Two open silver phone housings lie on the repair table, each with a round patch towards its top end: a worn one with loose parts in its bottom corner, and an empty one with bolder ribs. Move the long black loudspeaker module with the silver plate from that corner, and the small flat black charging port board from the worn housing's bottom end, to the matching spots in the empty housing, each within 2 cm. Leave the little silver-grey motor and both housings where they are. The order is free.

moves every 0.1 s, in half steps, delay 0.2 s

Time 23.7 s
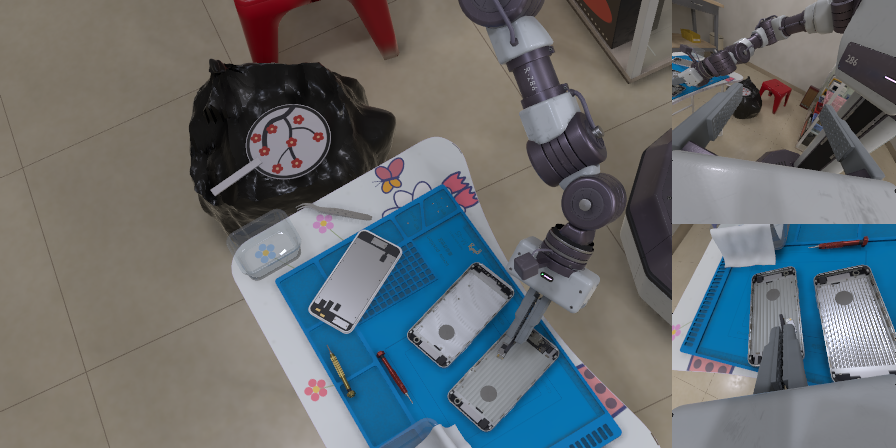C562 R514807353450562439423500563003e520738453 L634744369432507573572490569104e738740352

hold
hold
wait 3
R503498500
hold
hold
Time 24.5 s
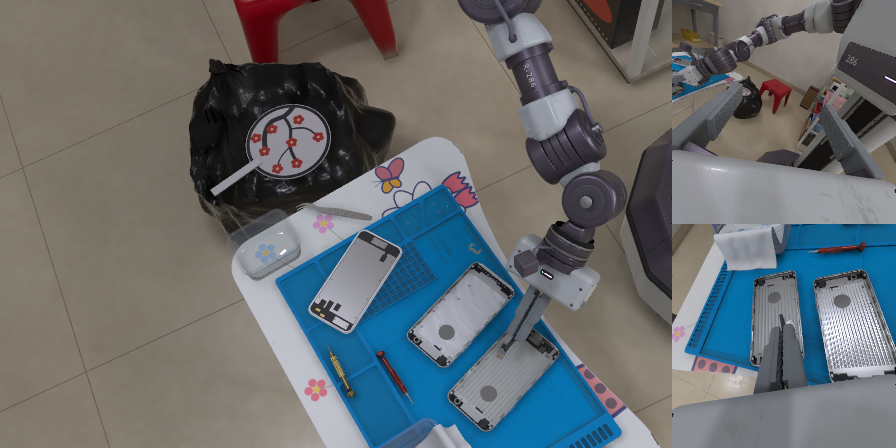C562 R514806353450562439423500563003e519738453 L634744369432507573572490569104e738740352

hold
R493494510
R486490520
R480490530496500496500
R477494539490502490500
R474496550485502483500
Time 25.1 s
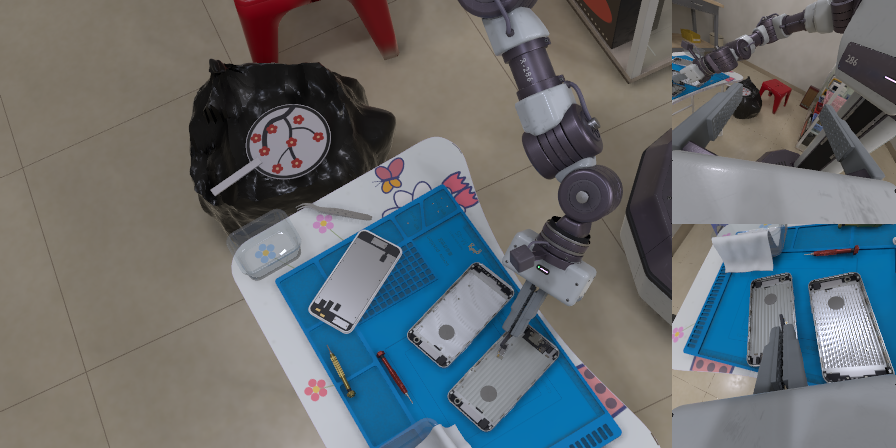C562 R512805356451562439423501563003e518735457 L634744369432507573572490569104e738740352

R473498557484502482500
R469498562483502481500
R469498559483502481500
R473498552485500483500
R480500542488500486500
